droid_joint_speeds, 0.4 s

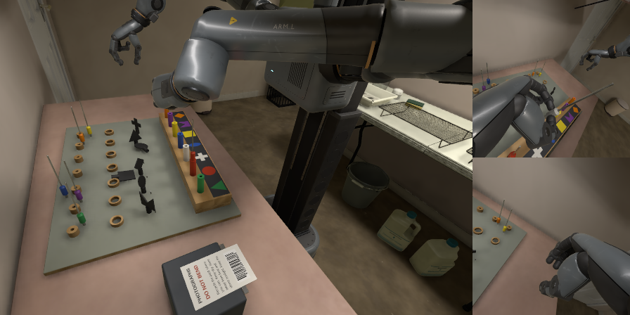R joints 82 104 -83 103 -91 50 -151, 559 -368 1027, 0 0 -100, 99 -11 0, 35, tips 17 21 124, 26 73 125, 6 72 125, -13 40 67. L joints 95 85 -89 117 152 -42 18, 477 65 1073, -54 -64 -55, -83 52 22, 1, tips 17 -33 107, 25 -55 109, 6 -44 65, -13 -42 58. Torso joints 628. Base. Camera 621 606 1315, -40 -69 -60, -90 43 10

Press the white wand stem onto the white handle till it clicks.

[0.00, 0.00, 0.00, 0.00, 0.00, -0.01, 0.00, 0.64, 0.000, 0.000, 0.000, 0.000, 0.000, 0.000, 0.000, 0.000, 0.000, 0.000, 0.000, 0.000, -0.81, -0.51, 0.68, -0.61, 0.07, -0.76, -0.38, 1.00, 0.000, 0.000, 0.000, 0.000, 0.000, 0.000, 0.000, 0.000, 0.000, 0.000, 0.000, 0.000, 0.002, 0.000, 0.000, 0.000]
